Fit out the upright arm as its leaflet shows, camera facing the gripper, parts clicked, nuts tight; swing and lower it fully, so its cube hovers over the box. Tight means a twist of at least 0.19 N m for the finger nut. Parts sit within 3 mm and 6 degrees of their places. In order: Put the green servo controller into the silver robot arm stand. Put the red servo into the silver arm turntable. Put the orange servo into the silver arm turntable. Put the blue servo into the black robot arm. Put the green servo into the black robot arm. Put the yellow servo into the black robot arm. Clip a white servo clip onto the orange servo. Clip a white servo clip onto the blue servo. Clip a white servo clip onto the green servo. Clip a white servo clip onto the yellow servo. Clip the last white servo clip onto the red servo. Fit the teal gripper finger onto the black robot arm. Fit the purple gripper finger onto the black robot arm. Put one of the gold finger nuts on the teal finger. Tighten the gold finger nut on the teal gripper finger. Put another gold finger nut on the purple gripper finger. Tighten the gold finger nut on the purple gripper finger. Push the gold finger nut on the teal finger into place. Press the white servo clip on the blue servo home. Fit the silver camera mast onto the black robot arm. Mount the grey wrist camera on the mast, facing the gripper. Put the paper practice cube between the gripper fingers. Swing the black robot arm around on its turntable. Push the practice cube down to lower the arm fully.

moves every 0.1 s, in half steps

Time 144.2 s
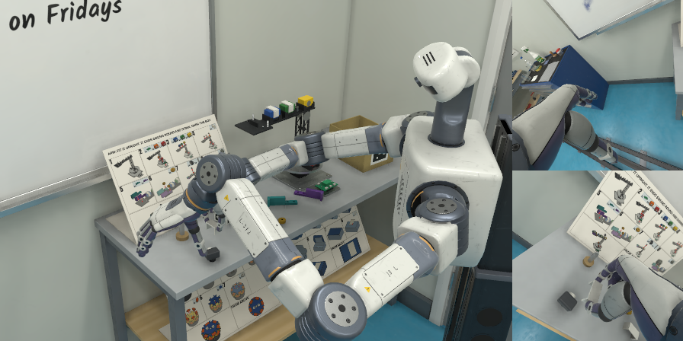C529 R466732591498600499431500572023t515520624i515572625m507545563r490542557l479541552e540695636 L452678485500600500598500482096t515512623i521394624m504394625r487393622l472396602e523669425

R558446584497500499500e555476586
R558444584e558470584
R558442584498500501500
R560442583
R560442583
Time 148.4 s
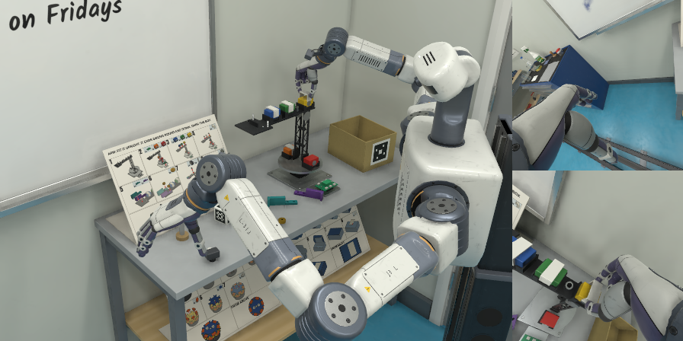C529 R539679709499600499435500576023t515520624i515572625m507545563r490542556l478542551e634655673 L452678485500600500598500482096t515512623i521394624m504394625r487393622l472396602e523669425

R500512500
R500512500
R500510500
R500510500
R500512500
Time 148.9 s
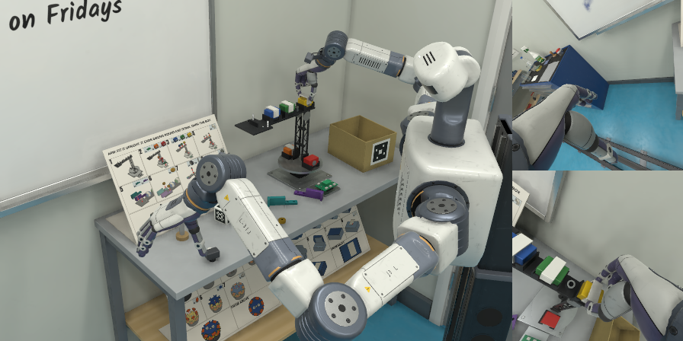C529 R539682709499600499435500576023t515520624i515572625m507545563r490542556l478542551e634655673 L452678485500600500598500482096t515512623i521394624m504394625r487393622l472396602e523669425

R500512500
R500508500
R500506500
hold
hold
R498500501
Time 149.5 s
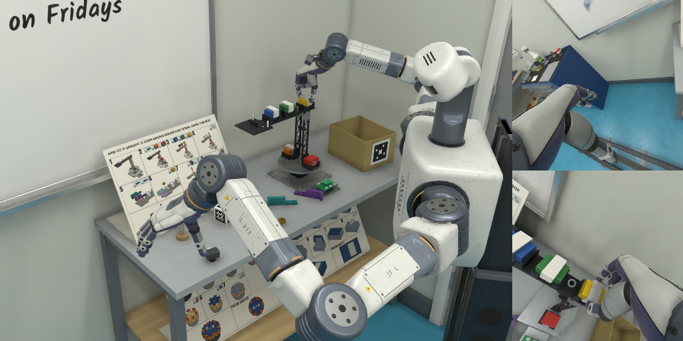C529 R540683709499600500435500576023t515521624i515572625m507545563r490542556l478542551e635655673 L452678485500600500598500482096t515512623i521394624m504394625r487393622l472396602e523669425

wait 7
Rt502508499i501492499
R500504500t500502500i500498500
R499506498t500499500i500501500
Rt500497500i500503500
Rt500495500i500506500m500500501
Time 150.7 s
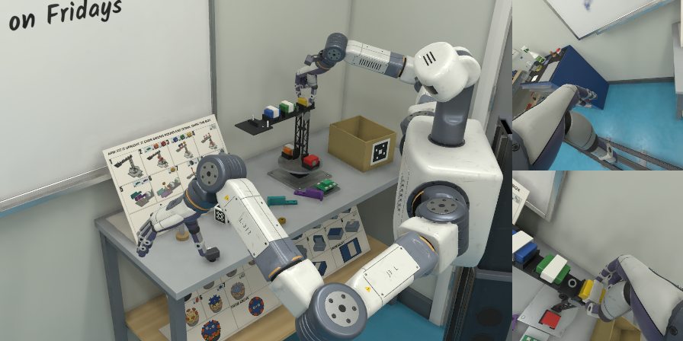C529 R539684708499600499435500576025t515519625i515574626m507545563r490542556l478542551e635654673 L452678485500600500598500482096t515512623i521394624m504394625r487393622l472396602e523669425

Rt500494500i500507500m500499505r500498503l500499501
R500500500500502500500t500497500i500504500m500498507r500498506l501498505
Rm500499507r500499505l500498504
Rm500500506r500500503l500499503
Rr500500502l501498503
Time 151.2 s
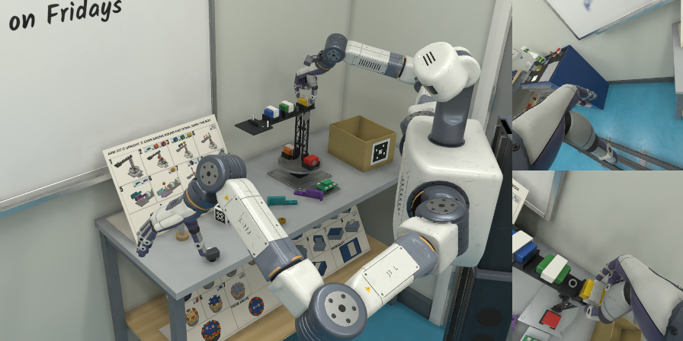C529 R539684708499600499436500577032t515514624i515579626m507543571r490541562l478540555e635655673 L452678485500600500598500482096t515512623i521394624m504394625r487393622l472396602e523669425

R502494499m500500503r500500502
R502476492498500501500r500500502
R500458478498502504500r500500502l500500501
R496458447497506509500r500500502
R494470415494508513500r500500502l500501501
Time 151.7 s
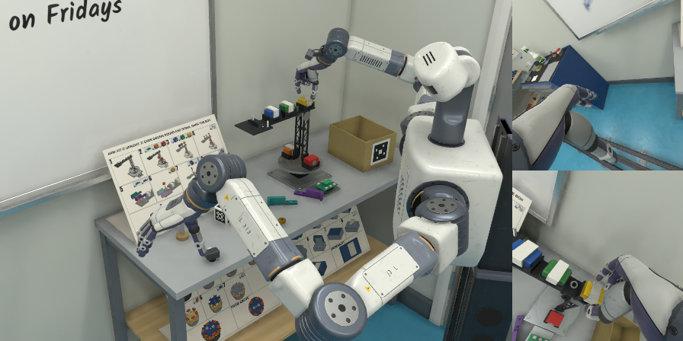C529 R539678704496600498437499578032t515514624i515579626m507543574r490540565l479538558e635655673 L452678485500600500598500482096t515512623i521394624m504394625r487393622l472396602e523669425

R494488393492510517500
R490504387492512520500l500501501
R482526390491512518500
R473544398491512518500l500500501
R466562410491510516500
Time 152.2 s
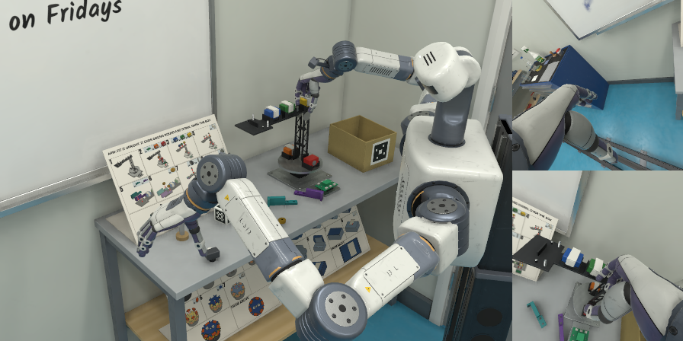C529 R535680677481598493446495584032t515514624i515579626m507543574r490540566l479539559e639653671 L452678485500600500598500482096t515512623i521394624m504394625r487393622l472396602e523669425

R460576418490510514500
R459582427491510511500
R458586429492508510500
R456588431494506509500
R457588432496506508500
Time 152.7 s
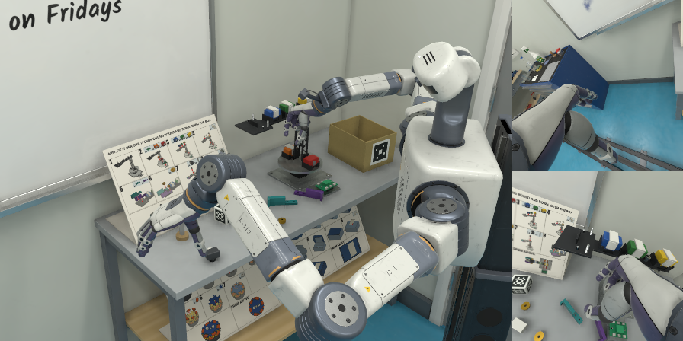C529 R524700658470595489453495588032t515514624i515579626m507543574r490540566l479539560e627657675 L452678485500600500598500482096t515512623i521394624m504394625r487393622l472396602e523669425

R459588434496506508500
R457590432496506508500
R457588432496506508500
R459588431496506505500
R460588433496504505500e411570489
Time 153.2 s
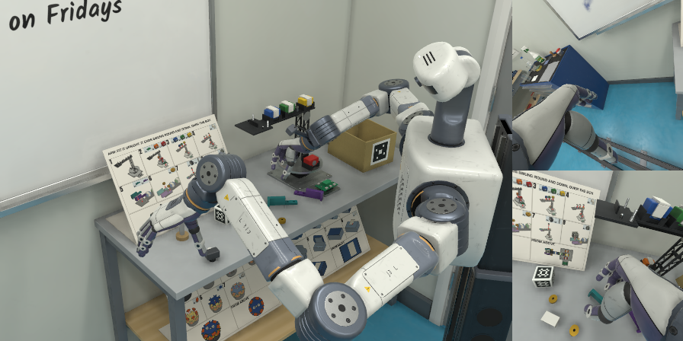C529 R513722641464592487458496590032t515514624i515579626m507543574r490540566l479539560e605672678 L452678485500600500598500482096t515512623i521394624m504394625r487393622l472396602e523669425

R459588434496504505500e414568483
R459586434496504508500
R462586436496504505500
R470574451498504504500
R481558467498502504500
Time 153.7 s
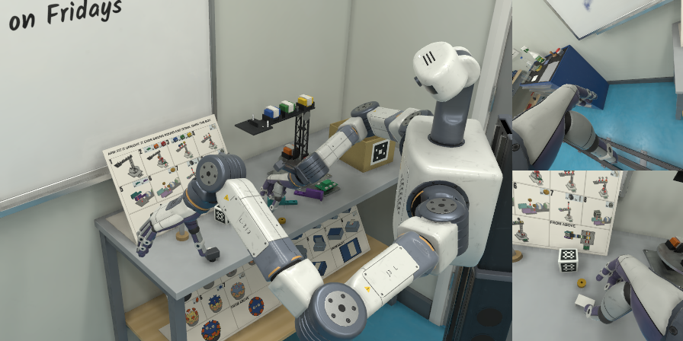C529 R504743626460590486461497592032t515514624i515579626m507543574r490540566l479539560e587690672 L452678485500600500598500482096t515512623i521394624m504394625r487393622l472396602e523669425

R491534482
hold
hold
hold
R500506500t500507500i500495500
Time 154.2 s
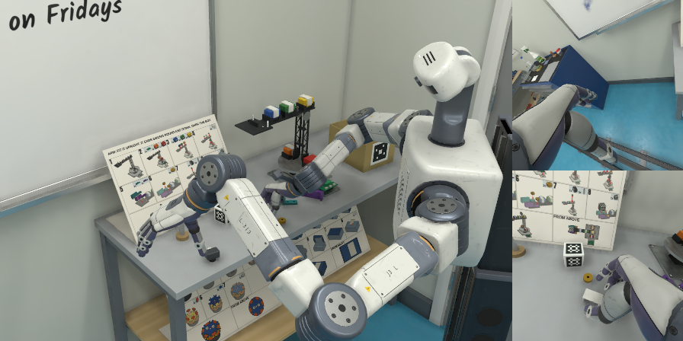C529 R502747623458590485461497592032t515515625i515579626m507543574r490540566l479539560e585693670 L452678485500600500598500482096t515512623i521394624m504394625r487393622l472396602e523669425

R500514500t500510500
R500520500501500497500t500505500i500494500
R500520500t500504500i500494500
R500520500i500496499
R503520501t501507499i501492499m500500498r500500499l500501499
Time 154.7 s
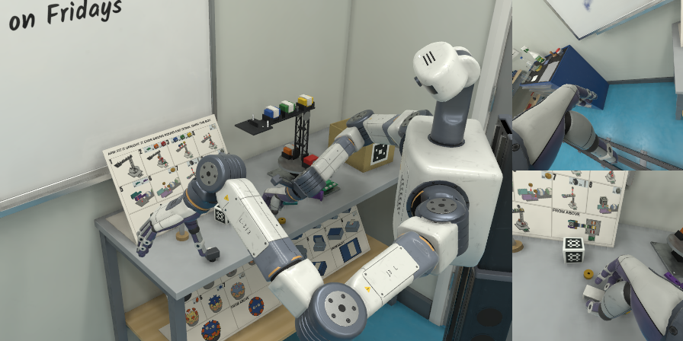C529 R502752623459590485461497592019t515523625i515570625m507543574r490540566l479539560e585695669 L452678485500600500598500482096t515512623i521394624m504394625r487393622l472396602e523669425

Rt500501500i500497500m500501500r499500500l500501500
R500506500t500504499i500494499m500500499r500500499l500500499
Rt500499500i499502500m500500501r500500501l500500501
hold
hold
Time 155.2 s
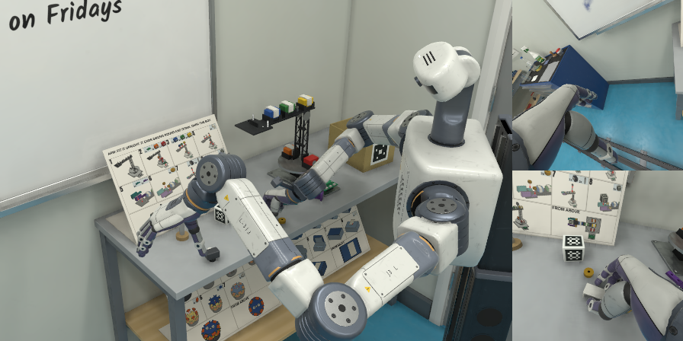C529 R502753623459590485461498592016t515525624i515569625m507543574r490540566l478539560e585695669 L452678485500600500598500482096t515512623i521394624m504394625r487393622l472396602e523669425

Rt500504500i500497500
hold
Ri500496500
Rt500504500i500496500
hold
Rt500499500i500501500
Rt500503499i501496499r500500499l500500499
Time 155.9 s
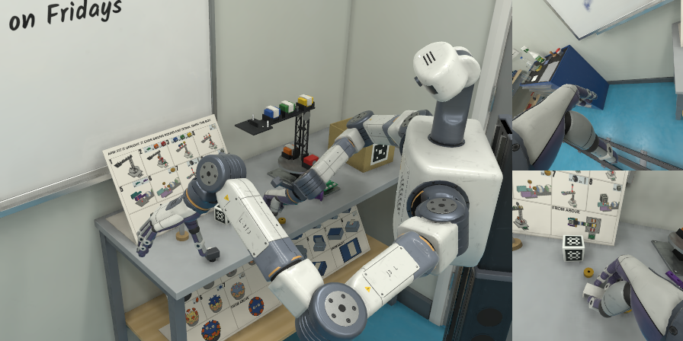C529 R502753623459590485461498592010t515529624i515565625m507543574r490540566l478539560e585695669 L452678485500600500598500482096t515512623i521394624m504394625r487393622l472396602e523669425

Rt500507498i501492498m500500497r500500497l501500497
Rt501511497i502489497
Rm500500497r500500497
Rt501511497m500500497r500500497l501500498
Rm500500497l501500498
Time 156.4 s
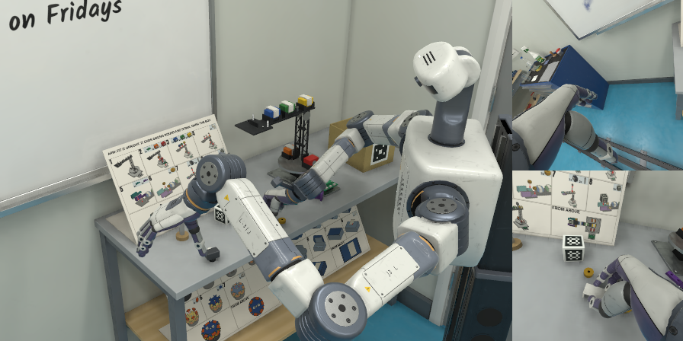C529 R502753623459590485461498592008t515531624i516563625m507543570r490540562l479539556e585695669 L452678485500600500598500482096t515512623i521394624m504394625r487393622l472396602e523669425

Rm500500497r500500497l500500498
Rm500500497r500500497l500500498
R502492503500502500500
R506478508m500500497r500501497l500501498e503482508
R518468524498506501500
R535464546498514501500
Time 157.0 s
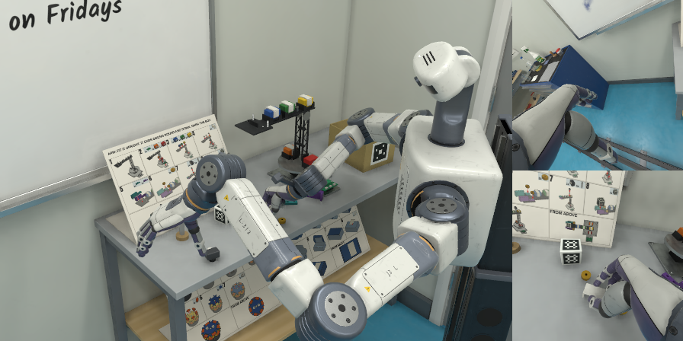C529 R504750625459590486463498593008t515531624i516563625m507543565r490541558l479540553e586693671 L452678485500600500598500482096t515512623i521394624m504394625r487393622l472396602e523669425

R551464567500520500500t502510497m500501498r499501498l500501498
R561462577500524500500
R564462582500526500500
R565464584500526500500m500501499r500502499
R565464587500526500500
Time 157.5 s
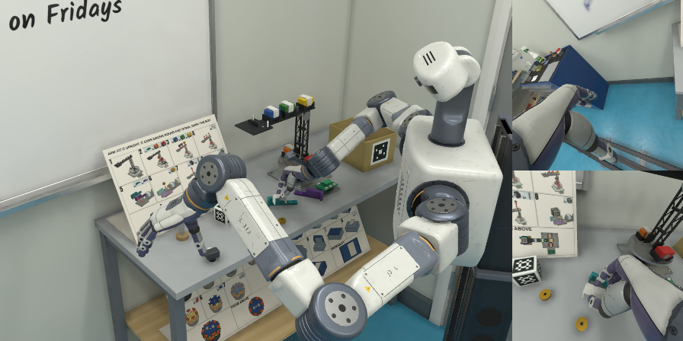C529 R518741644456590494482498598008t516531624i516563625m507545563r490542556l478541551e603679677 L452678485500600500598500482096t515512623i521394624m504394625r487393622l472396602e523669425

R565464587500528500500
R565462587502528499500
R565464584502528499500
R565464584499530498500
R565464584499530498500e569438485
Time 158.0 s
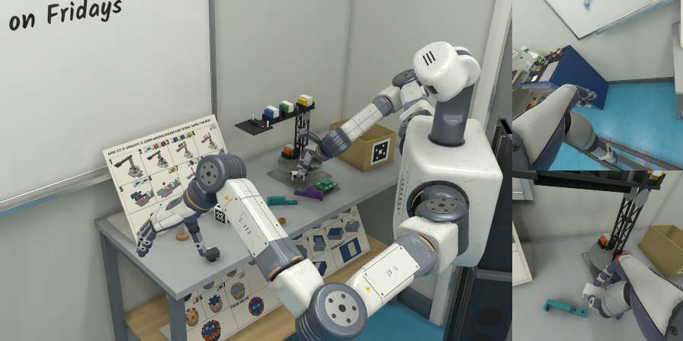C529 R535732666457590505506498600008t516531624i516563625m507545563r490543556l478541551e621661677 L452678485500600500598500482096t515512623i521394624m504394625r487393622l472396602e523669425

R564462585502530499500
R564464585502530499500
R565464587502530499500
R565462587500530500500
R563462583500530500500
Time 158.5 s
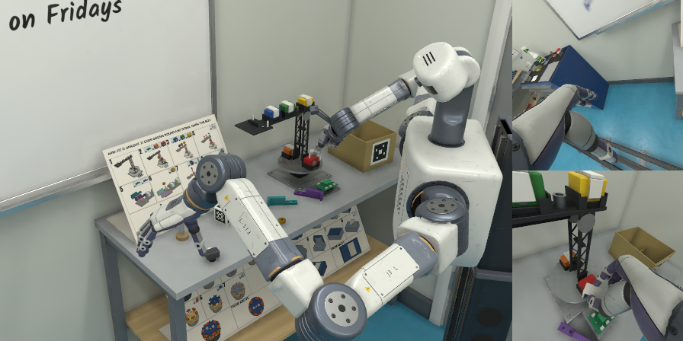C529 R551722688460590516531497595008t516531624i516563625m507545563r490543556l478541551e637648671 L452678485500600500598500482096t515512623i521394624m504394625r487393622l472396602e523669425

R563464583500530500500
R556472573500528500500
R544484559500522500500
R528494539500514500500
R515500519502506499500
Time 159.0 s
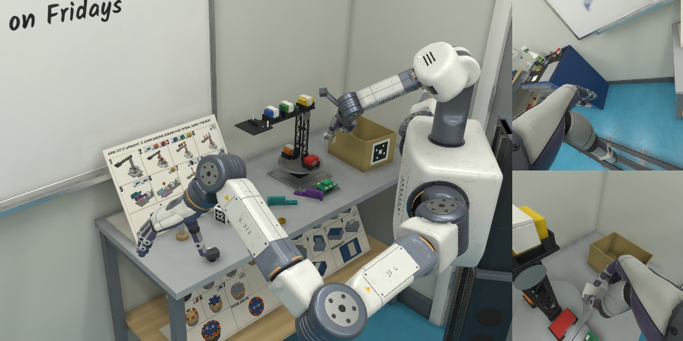C529 R563717704463590524550498587008t516531624i516563625m507545563r490543556l478541551e644642666 L452678485500600500598500482096t515512623i521394624m504394625r487393622l472396602e523669425

hold
R500500500
hold
hold
hold
B502502500
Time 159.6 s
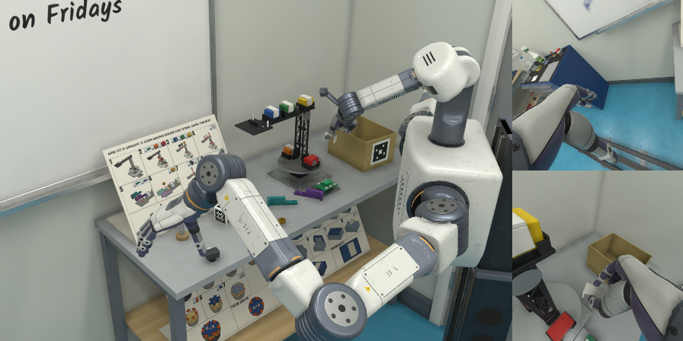C529 R564717705464590524551497586008t516531624i516563625m507545563r490543556l478541551e644642666 L452678485500600500598500482096t515512623i521394624m504394625r487393622l472396602e523669425

B508510499
B517521498
R495498496500500500500 B526531498
R493496493 B532539498
R495498496 B536545497
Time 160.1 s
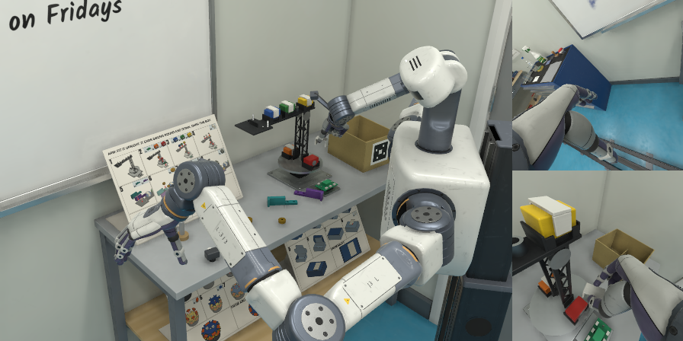C529 R553717695464590524551498586008t516531624i516563625m507545563r490543556l478541551e633641656 L440678476500600500598500482096t515512623i521394624m504394625r487393622l472396602e511669415

B539549496
B540549496
B537546497
B532541497
B527534498
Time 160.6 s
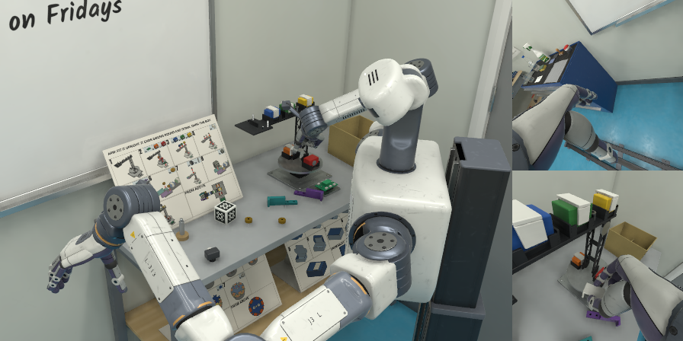C529 R530716674464590525552497585008t516531624i516563625m507545563r490543556l478541551e610642635 L414678457500600500598500480096t515512623i521394624m504394625r487393622l472396602e485669396

B519524498
B510513499
hold
R505502504
hold
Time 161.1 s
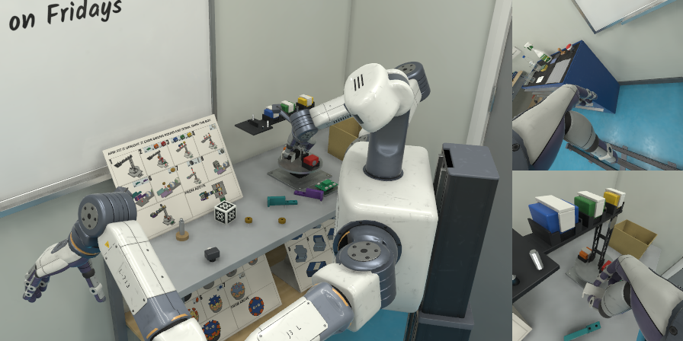C529 R525717669464590525553497585008t516531624i516563625m507545563r490543556l478541551e604642629 L408678452500600500598500480096t515512623i521394624m504394625r487393622l472396602e478669391

hold
hold
hold
hold
hold
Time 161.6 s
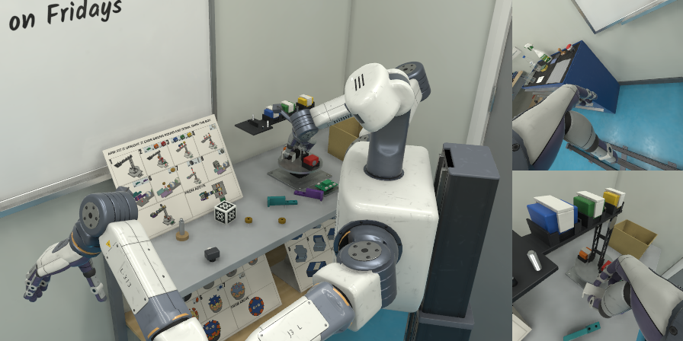C529 R525717669464590525552497585008t516531624i516563625m507545563r490543556l478541551e604641629 L408678452500600500598500480096t515512623i521394624m504394625r487393622l472396602e478669391

R523508528500508500500
R544518555500518500500
R561524577500526500500
R566526581500528500500
R567526583500528500500
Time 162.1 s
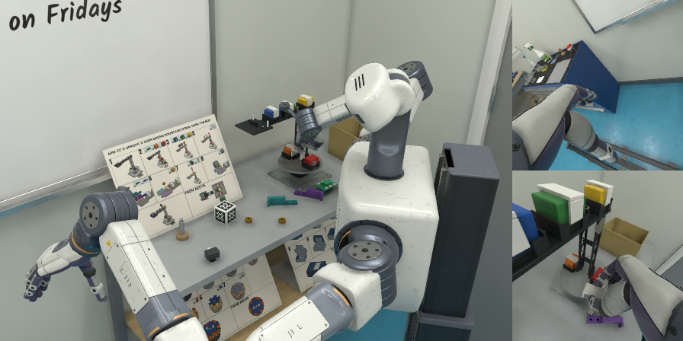C529 R535721683468590530565498576008t516531624i516563625m507545563r490543556l478541551e605641628 L408678452500600500598500480096t515512623i521394624m504394625r487393622l472396602e478669391

R563526576500526500500
R551526562500522500500
R537526545500516500500
R519518526
hold
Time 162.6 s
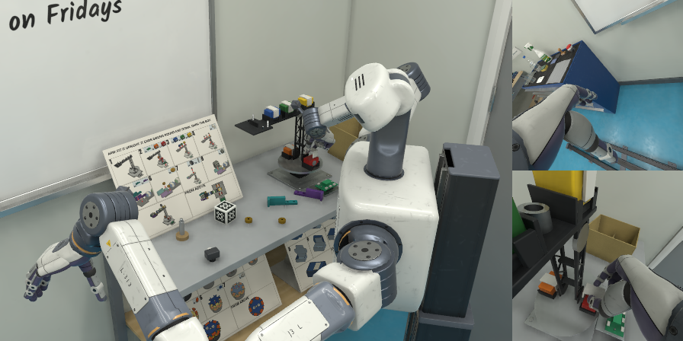C529 R547727697473590534576498565008t516531624i516563625m507545563r490543556l478541551e603642630 L408678452500600500598500480096t515512623i521394624m504394625r487393622l472396602e478669391

hold
hold
hold
R499500498502502499500
R498500497501502497500
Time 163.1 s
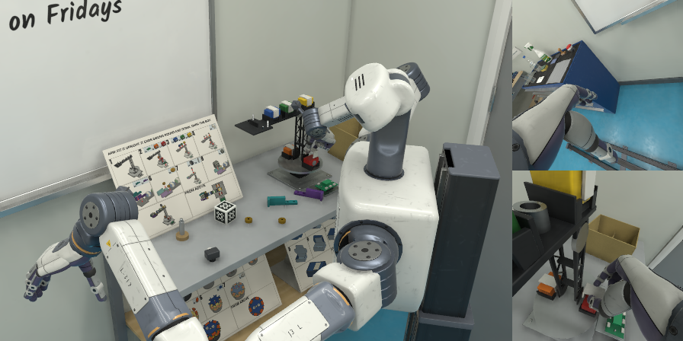C529 R547727697473590535576498565008t516531624i516563625m507545563r490543556l478541551e603643630 L408678452500600500598500480096t515512623i521394624m504394625r487393622l472396602e478669391

R498502497
R499506498499502498500
R500512500
R500512500
R500512500
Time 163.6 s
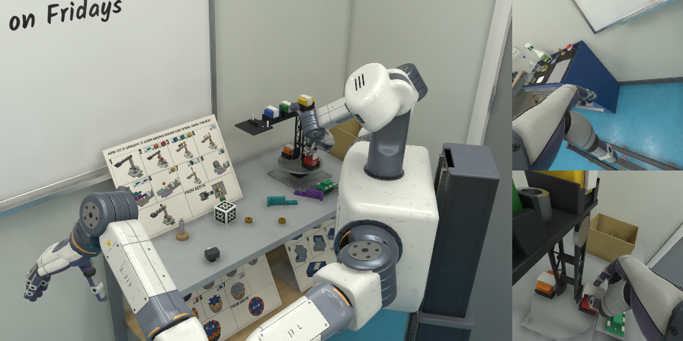C529 R547729696475590535577497564008t516531624i516563625m507545563r490543556l478541551e601644631 L408678452500600500598500480096t515512623i521394624m504394625r487393622l472396602e478669391

R500510500
R498512501
R498512501
R500512500
R502510499
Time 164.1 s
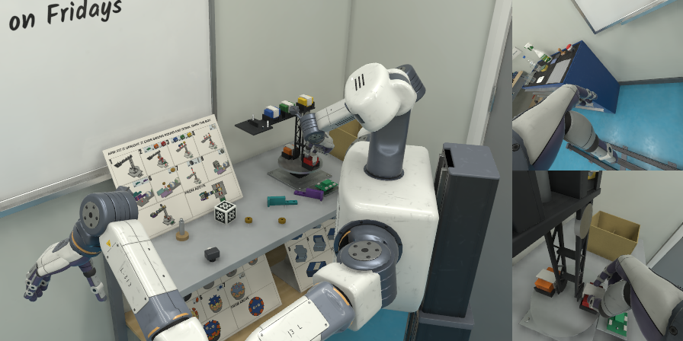C529 R547732696475590535577497564008t516531624i516563625m507545563r490543556l478541551e600645632 L408678452500600500598500480096t515512623i521394624m504394625r487393622l472396602e478669391

R500510500
R500512500
R500512500
R499500503t501509498i501489497l500501500
R499500503
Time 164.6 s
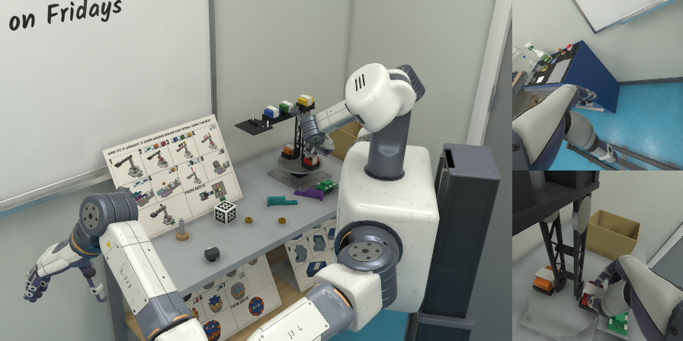C529 R547733696475590535577497564008t517532623i516564625m507545563r490543556l478541551e600645632 L408678452500600500598500480096t515512623i521394624m504394625r487393622l472396602e478669390

hold
hold
hold
hold
Rt499507499i501492498
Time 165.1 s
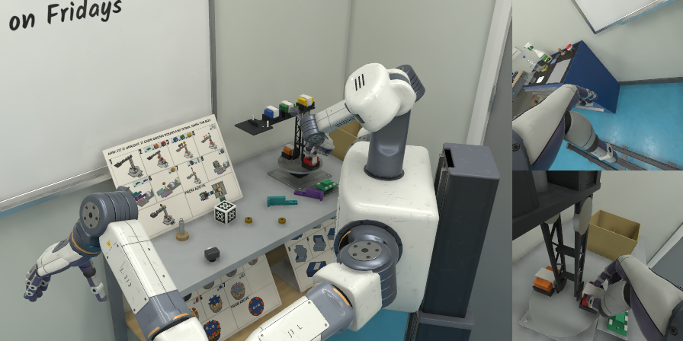C529 R547733696475590535577497564008t517531624i516563625m507545562r490543556l478542551e600645632 L408678452500600500598500480096t515512623i521394624m504394625r487393622l472396602e478669391

Rt500502499i500497499
Rt500499500i500501500
Rt500497500i500503500
Rt500496500i500504500
hold
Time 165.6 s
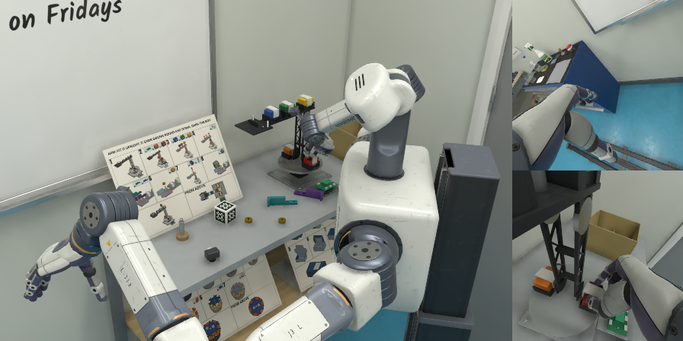C529 R547733696475590535577497564012t517529624i515567625m507545562r490543556l478542551e600645632 L408678452500600500598500480096t515512623i521394624m504394625r487393622l472396602e478669391

Rt500496500i500501500
hold
R498498501t499497500
R496486498
R491476494m500500501r500499501l500500501
R484478487t499499501i500501500m500499505r500498504l500498503
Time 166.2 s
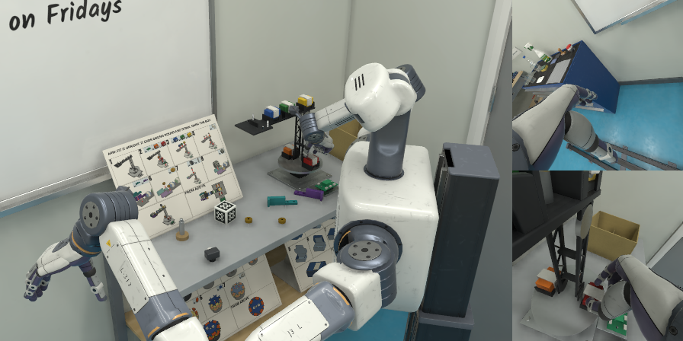C529 R546730696475590535577497564016t517525624i515567625m507545563r490543556l478542551e601644632 L408678452500600500598500480096t515512623i521394624m504394625r487393622l472396602e478669391

R475490481m500498507l501498505
R480500484m499498507r500498506l501499503
Rt499500500i500501500m499500506r500500504l501499505
Rm500500502r500500503
R500500500m500500502r500500502l500499504
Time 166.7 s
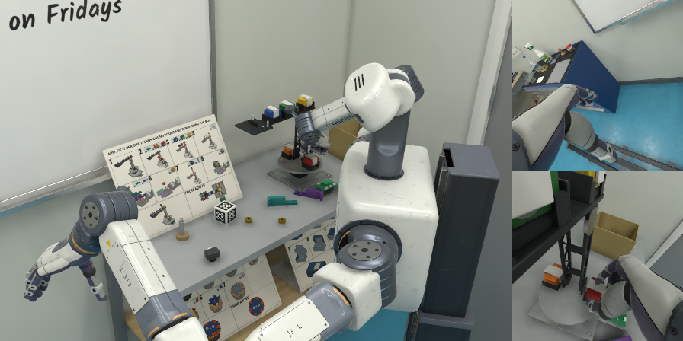C529 R543729693475590535577497564017t516524624i515569625m506543571r490541563l479540557e600645632 L408678452500600500598500480096t515512623i521394624m504394625r487393622l472396602e478669391

Rm500500502r500500502
R500502500r500500502
R500508500m500501502r500500502
R500512500
R500512500
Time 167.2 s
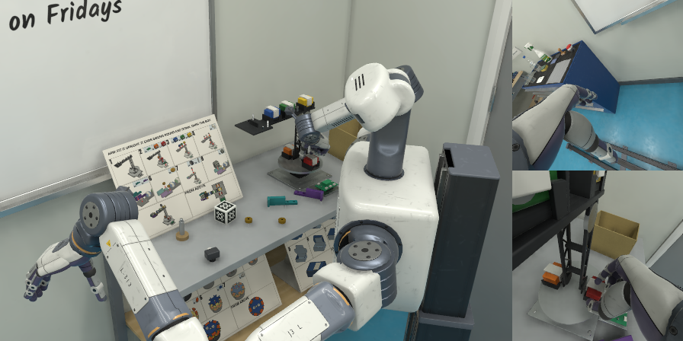C529 R542731693475590535577497564017t515524624i515569625m506544574r490541566l478539559e599645632 L408678452500600500598500480096t515512623i521394624m504394625r487393622l472396602e478669391

R500512500
R500512500
R500510500
R500500500
hold
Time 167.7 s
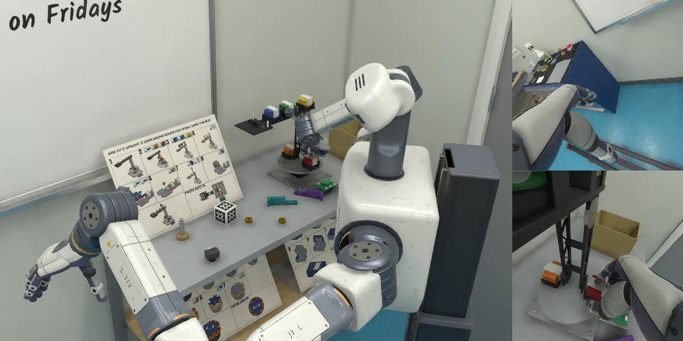C529 R542732693475590535577497564017t515524624i516569625m506544574r490541566l478539560e599646633 L408678452500600500598500480096t515512623i521394624m504394625r487393622l472396602e478669391

Ri499500500
hold
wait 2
R498488494499494498500t500502500i500498500
R497478488498486497500t500503500
R492482477496478493500t500507499i501493499m500500498r500500498l501500498
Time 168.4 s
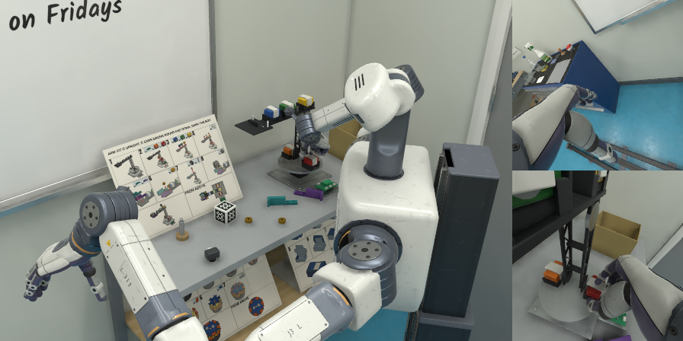C529 R542730692475591533574496567015t516526624i515568625m506544574r490541566l478539560e600644632 L408678453500600500598500480096t515512623i521394624m504394625r487393622l472396602e478669391

R489496469495472489500t500511497i501489497m500500497r500500497
R480508463494466487500t500501500i500499500m500500501r500500501l501500500
R476514461493466486500t500503500i500498500m500500501r500500501l500500501
R470518458493466486500t500496501i500504501m500500502r500500502
R466522456493466486500t499496501i499502501m500500501l500500501
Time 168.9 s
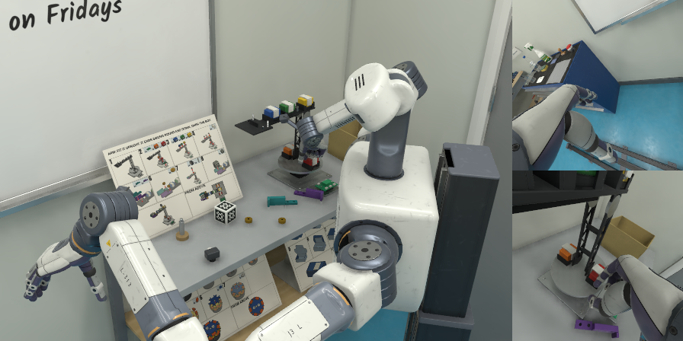C529 R537731683477595522553493584006t516532624i516563624m507544573r490541565l479539559e601642631 L408678452500600500598500480096t515512623i521394624m504394625r487393622l472396602e478669391

R462524453494464484500i499503501
R461526452493466483500
R459528453492466484500t500499500
R457528454492466484500
R458526456492466484500
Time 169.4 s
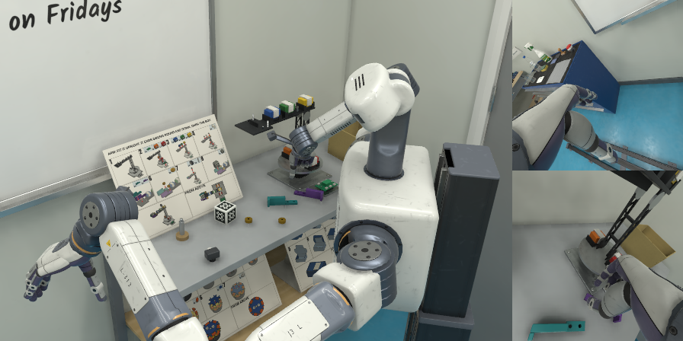C529 R528738670486599510525494597012t515528624i515566625m507544574r490541566l479539560e596645634 L408678452500600500598500480096t515512623i521394624m504394625r487393622l472396602e478669391

R456526455492466484500
R457528457492468484500
R459528460493468486500
R466530467494474487500
R476530478494482492500
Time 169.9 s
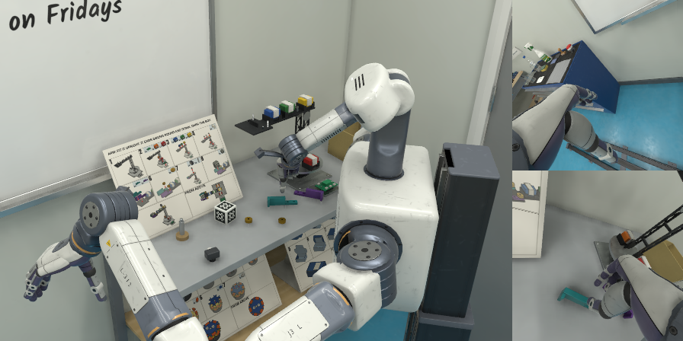C529 R518745660498600502497498600012t515528624i515566625m507544574r490541566l479539560e589651637 L408678452500600500598500480096t515512623i521394624m504394625r487393622l472396602e478669391

R488522489497490495500
hold
R500500500
hold
hold
